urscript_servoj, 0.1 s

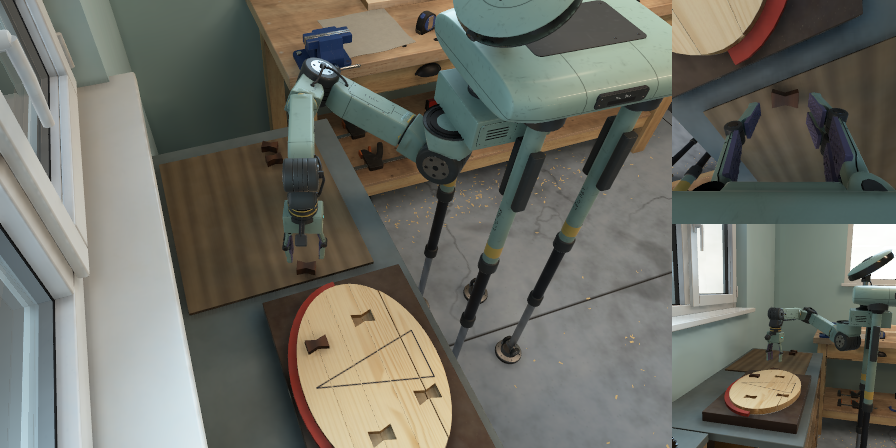R joints 47 106 -77 119 -69 93 4, 611 111 94, 0 1 -100, 95 -32 0, 60. Torso joints 562. Base. Camera 777 874 1097, -20 -62 -76, -96 29 1
servoj([0.8225, 1.8496, -1.3380, 2.0854, -1.2108, 1.6220, 0.0658])
rq_move(127)
set_torso([0.562])
set_base([0.000, 0.000, 0.0000])

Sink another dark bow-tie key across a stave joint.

servoj([0.8394, 1.8308, -1.3730, 2.1146, -1.2468, 1.5998, 0.0754])
set_base([0.000, 0.000, -0.0005])
